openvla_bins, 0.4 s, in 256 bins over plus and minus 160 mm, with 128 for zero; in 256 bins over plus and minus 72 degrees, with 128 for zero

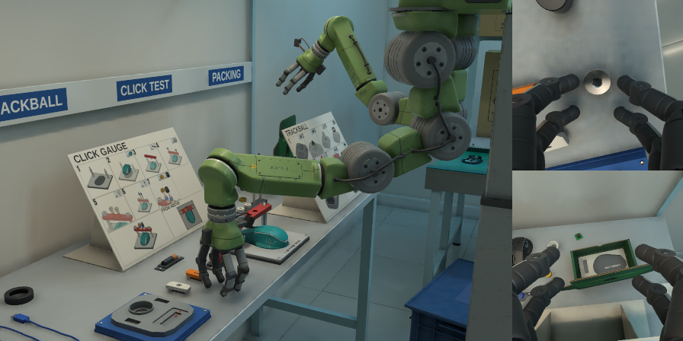R 113 -285 1870, -58 62 53, 53 -21 82, 74, tips 18 -45 146, 18 45 147, -18 45 147, -18 -45 147. L -73 244 1202, -1 97 26, 68 19 -70, 37, tips 19 26 147, 18 -26 147, -18 -27 147, -18 26 147. Base. Camera 562, 1 -97 -25

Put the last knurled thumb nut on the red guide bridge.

128 128 128 128 128 128 151 128 128 128 128 128 128 128 128 128 128 128 128 128 132 129 128 129 128 71 128 126 128 128 130 128 128 130 128 128 126 128 128 128 128
